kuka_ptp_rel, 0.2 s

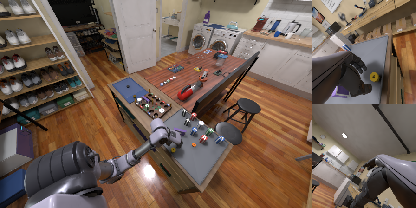R joints -52 31 129 -120 -32 141, 318 -251 190, 88 0 -47, 47 0 88, 96, tips 15 -12 123, 26 105 124, 5 106 125, -16 106 122, -40 102 103. L joints -1 7 125 28 -91 -27, 429 229 62, 1 0 -100, -79 61 -1, 41, tips 15 -19 124, 23 -74 125, 5 -74 126, -11 -40 66, -27 -38 59. Torso joints 547. Base. Head 59 48. Camera 200 67 759, 34 57 -75, 86 -51 0

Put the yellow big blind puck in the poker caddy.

R: PTP_REL {A1 0.03, A2 -0.08, A3 0.00, A4 -0.07, A5 0.06, A6 0.03}
L: PTP_REL {A1 -0.51, A2 -2.86, A3 -2.09, A4 -2.01, A5 0.98, A6 -3.50}
L: GRIP(40.5)
